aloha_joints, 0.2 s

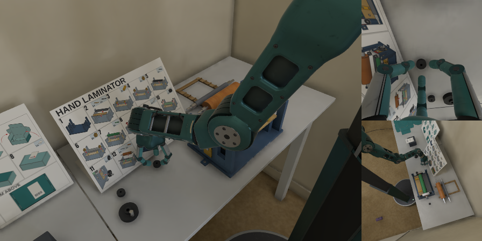R joints 31 16 61 -39 -60 -107, 401 -263 40, 0 0 -100, 0 100 0, 37, tips 0 -26 152, 24 14 152, -23 13 152. Torso joints 828. Base. Camera 280 296 695, 3 -75 -66, -100 2 -7
[0.543, 0.277, 1.070, -0.681, -1.054, -1.860, 0.25, 0.000, -0.026, 0.152, 0.024, 0.014, 0.152, -0.023, 0.013, 0.152, 0.828, 0.000, 0.000, 0.000]

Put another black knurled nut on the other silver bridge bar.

[0.542, 0.290, 1.010, -0.704, -1.015, -1.819, 0.25, 0.000, -0.027, 0.152, 0.023, 0.013, 0.153, -0.023, 0.013, 0.153, 0.828, 0.000, 0.000, 0.000]
